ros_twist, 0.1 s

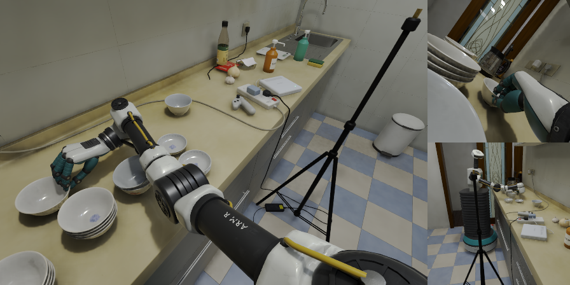R 601 17 912, -12 65 -75, -13 74 66, 0, tips 17 41 124, 26 54 125, 4 52 126, -12 58 121, -28 51 110. Base. Head -38 37. Camera 107 -56 1383, 57 -49 -66, -61 -79 6

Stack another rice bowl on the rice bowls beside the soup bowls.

twist: {linear: {x: 0.002, y: 0.001, z: 0.054}, angular: {x: 0.00, y: 0.00, z: 0.00}}
gripper: {position: 0.000}
thumb: {thumb_x: 0.000, thumb_y: 0.000, thumb_z: 0.000}
index: {index_x: 0.000, index_y: 0.000, index_z: 0.000}
middle: {middle_x: 0.000, middle_y: 0.000, middle_z: 0.000}
ring: {ring_x: 0.000, ring_y: 0.000, ring_z: 0.000}
little: {little_x: 0.000, little_y: 0.000, little_z: 0.000}
cmd_vel: {linear: {x: 0.000, y: 0.000}, angular: {z: 0.00}}
head: {pan: 0.00, tilt: 0.00}
